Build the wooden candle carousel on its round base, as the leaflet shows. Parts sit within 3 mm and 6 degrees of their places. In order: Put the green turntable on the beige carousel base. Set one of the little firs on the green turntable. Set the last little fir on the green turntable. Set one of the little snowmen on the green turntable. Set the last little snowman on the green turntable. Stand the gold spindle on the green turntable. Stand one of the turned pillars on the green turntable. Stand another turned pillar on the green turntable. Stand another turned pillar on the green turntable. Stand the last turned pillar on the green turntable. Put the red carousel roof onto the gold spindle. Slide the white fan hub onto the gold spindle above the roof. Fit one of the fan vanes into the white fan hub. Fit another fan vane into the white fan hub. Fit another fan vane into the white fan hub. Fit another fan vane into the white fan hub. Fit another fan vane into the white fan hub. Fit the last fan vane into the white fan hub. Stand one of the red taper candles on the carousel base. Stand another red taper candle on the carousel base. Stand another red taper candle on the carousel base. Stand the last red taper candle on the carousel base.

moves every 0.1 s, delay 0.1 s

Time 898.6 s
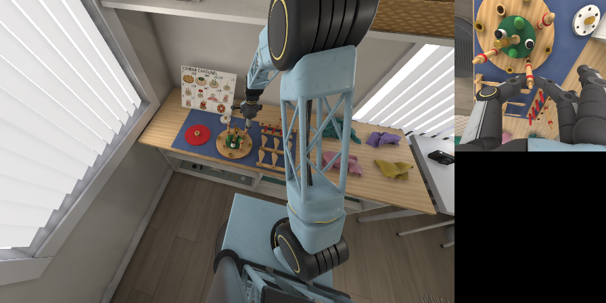C559 R529679408500600506500494600010t500482675i530598675m500515678r470594676e532526325

R500506500i500496501
hold
hold
hold
hold
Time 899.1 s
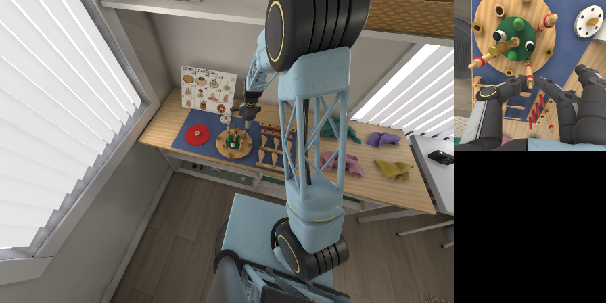C559 R529681408499600506500494600010t500482675i530594676m500515678r470594676e532526326

R500500500
R500501500
R500502500
R500503500
R500504500
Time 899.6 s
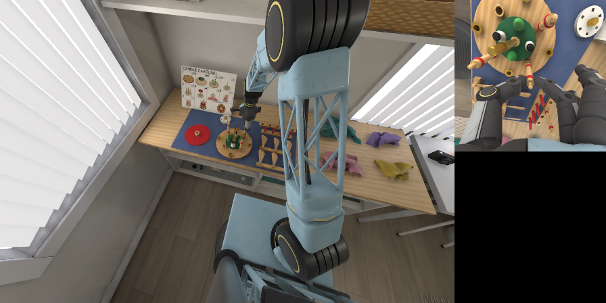C559 R529682408499600506500494600010t500482675i530594676m500515678r470594676e532527327

R500505500
R500506500
R500506500
R500505500
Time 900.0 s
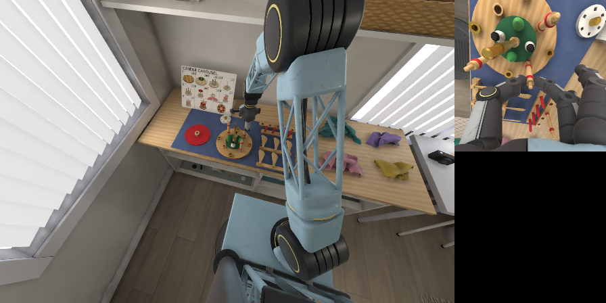C559 R529684408499600506500494600010t500482675i530594676m500515678r470594676e532528328

R501504500
R501504500
R500503500
R500500500
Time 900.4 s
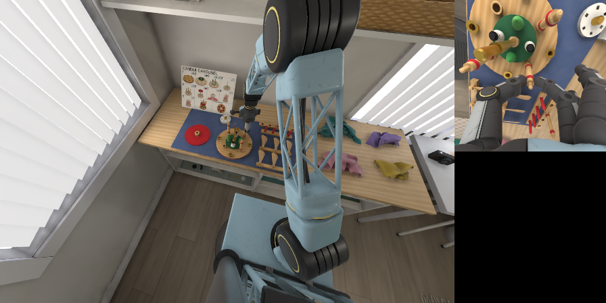C559 R529686408499600506500494600010t500482675i530594676m500515678r470594676e532529329

hold
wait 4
R500499499t500512495m500481492
Rt500505498m500491497
R500499500t500499500m500499500
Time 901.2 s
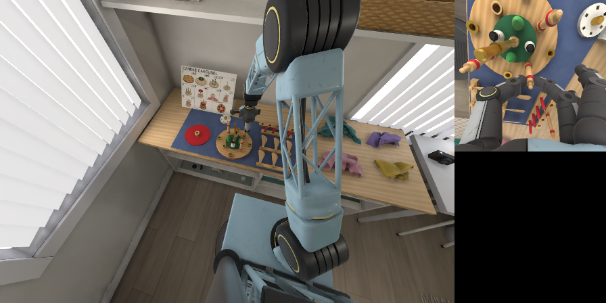C559 R529685408499600506500494600010t500482675i530594676m500515678r470594676e532529329

Rm500501500
hold
R500499500t500499500m500501500
R500496500t500498500i500504498m500502500r500504498
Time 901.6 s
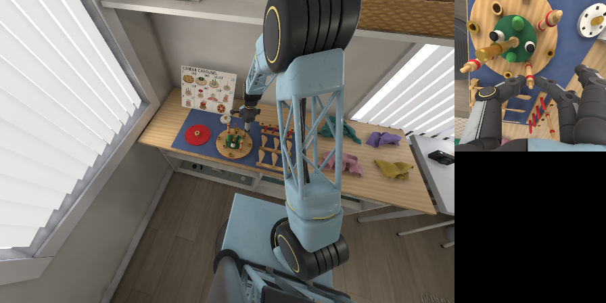C559 R529685408499600506500494600014t500480675i530594676m500518678r470594676e532529329

R501492500t500494500i500509496m500506499r500509496
R503487500t500492500i500519490m500508499r500519490
R508485501500499500500t500494500i500517490m500507500r500517490
R522489504500497500500i500515490r500515490
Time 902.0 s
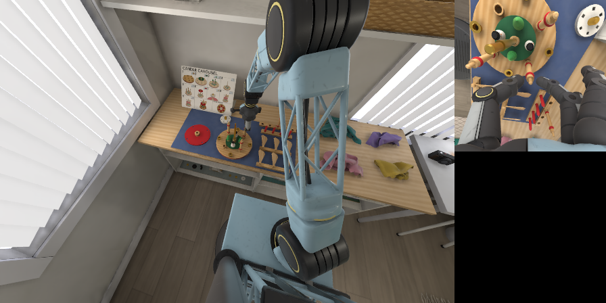C559 R530680408499600506500494600028t500473676i530611668m500525677r470610668e533526326

R537495507500495500500i500512491r500512491
R551499512500494500500i500509493
R559500517500494500500i500506495r500506495
R560500522500493500500
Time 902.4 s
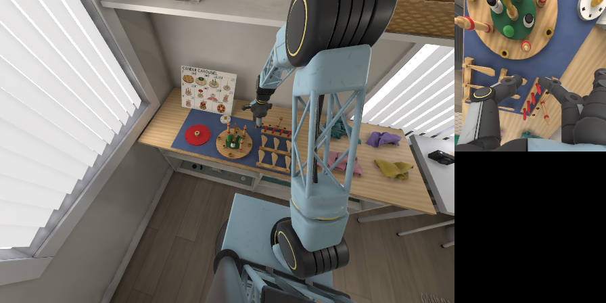C559 R550679413499600506491494599030t500472676i530623658m500526678r470622659e545527330

R560501526500493500500
R558502528500493500500i500501499
R557502529501494500500r500501499
R554502528501494500500
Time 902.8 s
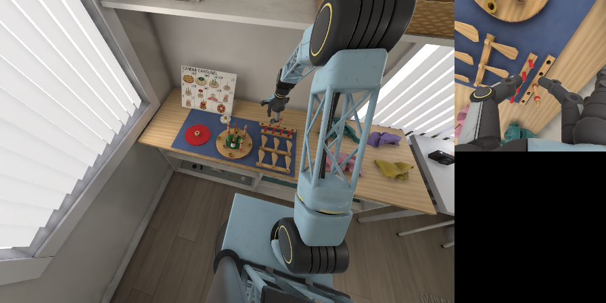C559 R576680425498600506481494598030t500472676i530624657m500526678r470624657e561533337

R549503525501495500500
R536505519501496499500
R524508512501497499500
R510515506e503512510
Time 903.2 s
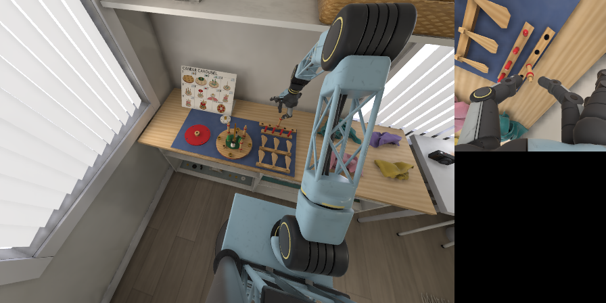C559 R592682434498600506474494596030t500472676i530624657m500526678r470624657e570540343

R503522502
R499520500
R500513499
R501506499
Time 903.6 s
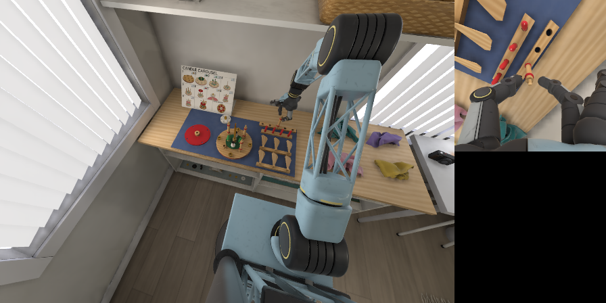C559 R593689434499600506474493596030t500472676i530624657m500526678r470624657e571544347

hold
hold
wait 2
R499501500t500501500m500499500
R499501500499500500500t500504500m500495500
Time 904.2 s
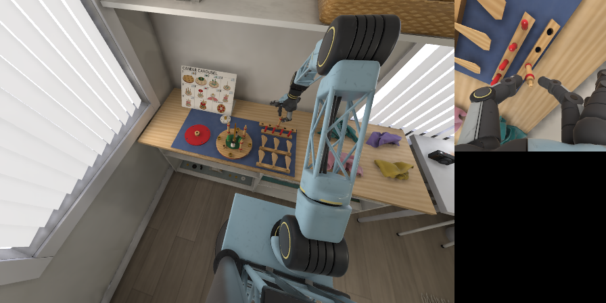C559 R593690434499600507474493596030t500472676i530624657m500526678r470624657e571544347

R500501500
Rt500504500m500495500
Rt500504500m500495500
Rt500504500m500495500
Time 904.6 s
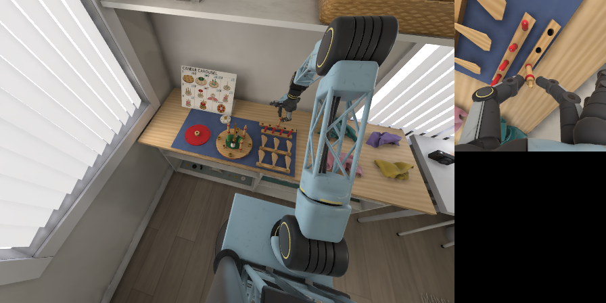C559 R593691434499600506474494596020t500477675i530624657m500520678r470624657e570545347

Rt500504500m500495500
Rt500504500m500495500
Rt500504500m500495500
R500498500t500504499i500498502m500493497r500498502
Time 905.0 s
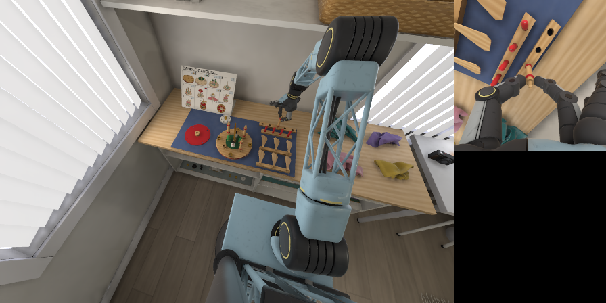C559 R593690434499600506474494596013t500480676i530624657m500516679r470624657e571545347

R500492500t500509496i500494505m500485493r500495504
R499484499t500513494i500493506m500479489r500493506
R496473497i500492506m500480491r500492506
R489464493500499500500t500514495i500492506m500479491r500492506
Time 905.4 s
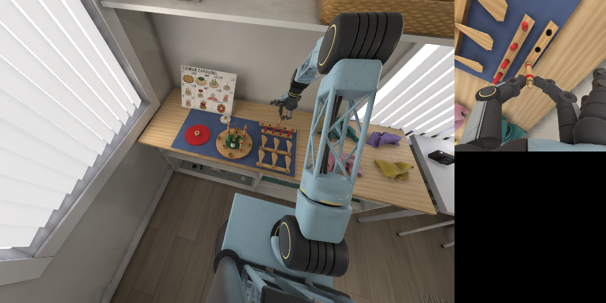C559 R592684434499600506474494596010t500481675i530617663m500514677r470618662e570541344

R476461485500496500500i500492506r500492506
R462463477500494500500i500492505r500492505
R453469471499493500500t500513495i500492505r500492505
R450474468499492500500i500492505r500492505
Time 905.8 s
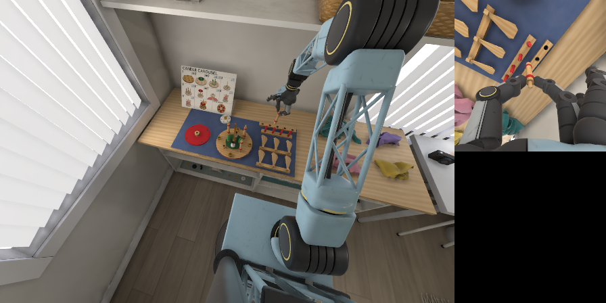C559 R577668425498600506467493594010t500482675i530608669m500515678r470608669e563528332

R449479466499492500500i500492505r500492505
R448482465499492500500i500492504r500492504
R447485464499491501500i500494503r500492504
R447487464499491501500i500495502r500494503
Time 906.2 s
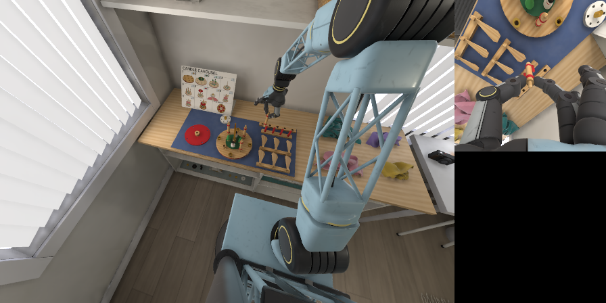C559 R555660410497600506455493589010t500482675i530598675m500515678r470598674e555517317

R447489465499491500500
R445491466499491500500
R443495469499491500500
R442498473499491501500
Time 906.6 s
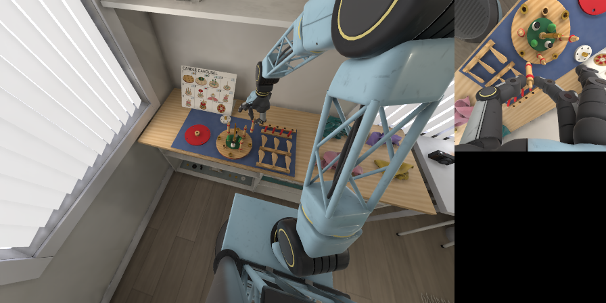C559 R531657395497600505443494582010t500482675i530595676m500515678r470595676e548511306

R439503480500491501500e479499494
R439510487500491500500
R443521493499492500500
R451531497499493501500
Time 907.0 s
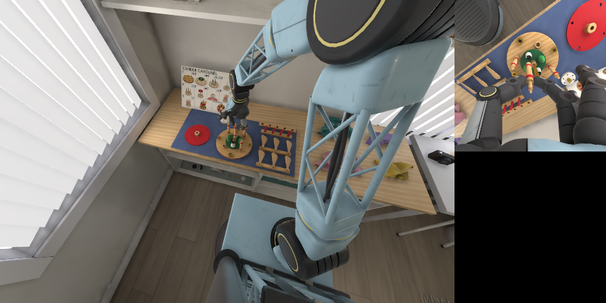C559 R506661388497600505433494574010t500482675i530595676m500515678r470595676e538513307

R466539499500495501500
R479541500
R490533501500499501500
R498522501
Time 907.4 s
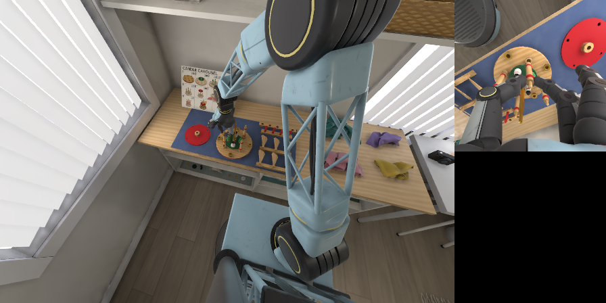C559 R495677388496600504430495571010t500482675i530595676m500515678r470595676e530521317

R501512500
R501506500
hold
hold
